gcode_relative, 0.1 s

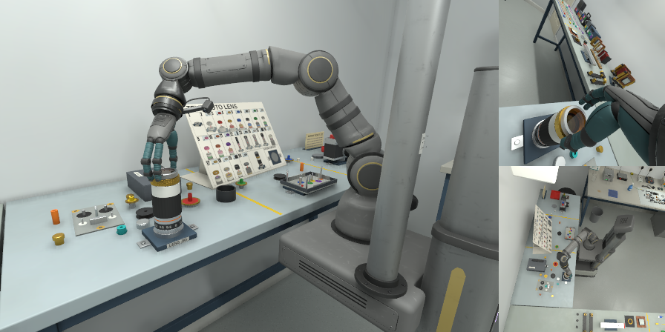R 291 414 154, 1 0 -100, -62 79 -1, 64, tips 13 1 105, 20 78 105, 5 78 105. Base. Camera -224 624 314, 73 -63 -27, -65 -76 2

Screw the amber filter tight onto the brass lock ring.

G91 G1 X0.6 Y0.1 Z0.1 A-0.5 B0.3 C1.0 S63.4
